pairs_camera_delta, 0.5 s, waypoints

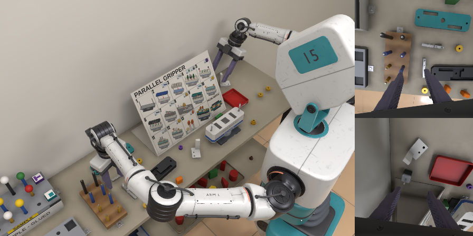R 195 -203 1677, -36 79 50, 67 59 -45, 66. L -225 219 1270, 0 67 74, 56 -62 55, 52. Base. Camera 2070, 0 -67 -74

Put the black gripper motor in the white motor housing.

R: position x=-30 y=+1 z=+25 rotation rx=-4.1 ry=+6.6 rz=+5.5 | L: position x=+0 y=+0 z=+0 rotation rx=+0.0 ry=+0.1 rz=+0.0 | base forward=+0 left=+0 turn_left=+0.0
